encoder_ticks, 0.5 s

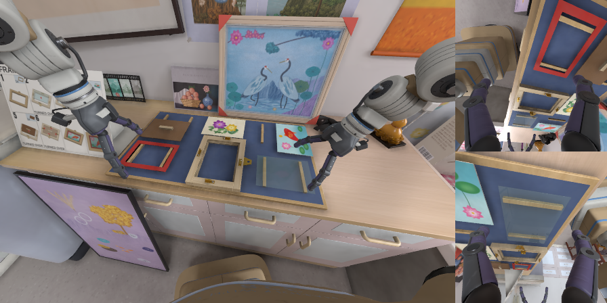R joints 126 67 -113 122 -66 22 -16, 357 -291 81, 10 40 -91, -97 23 -1, 126, tips 0 -80 143, 0 80 143. L joints 131 25 -115 91 -71 37 -23, 434 192 147, 1 -18 -98, 100 0 1, 126, tips 0 80 143, 0 -79 144. Torso joints 377. Base. Head -10 47. Camera 113 -15 445, 67 -11 -73, -17 -99 0
3481,2807,766,3435,1302,2299,1861,126,0,-80,143,0,80,143,3537,2332,739,3082,1244,2470,1788,126,0,80,143,0,-79,144,377,0,0,2048,1937,2583

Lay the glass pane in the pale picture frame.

3480,2816,769,3445,1305,2301,1866,126,0,-80,143,0,79,143,3539,2332,735,3079,1241,2469,1782,126,0,80,143,0,-79,144,377,0,0,2048,1938,2582
